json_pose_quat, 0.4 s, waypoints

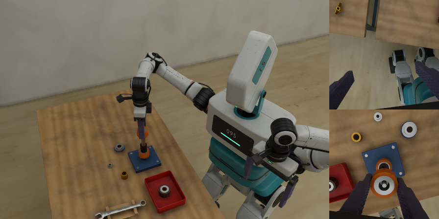R 351 -328 193, 0 0 -100, -68 -73 1, 51. L 279 247 300, 0 0 -100, 0 -100 0, 128. Base. Camera 924 501 1129, -50 -59 -63, -76 65 0
{"right": {"position": [0.351, -0.328, 0.193], "rotation": [0.003, 0.931, -0.366, -0.001], "gripper": 0.051}, "left": {"position": [0.279, 0.247, 0.300], "rotation": [0.000, 1.000, 0.000, 0.000], "gripper": 0.128}, "base": [0.000, 0.000, 0.000]}

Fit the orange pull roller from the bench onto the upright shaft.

{"right": {"position": [0.351, -0.328, 0.137], "rotation": [0.000, 0.931, -0.366, 0.001], "gripper": 0.042}}
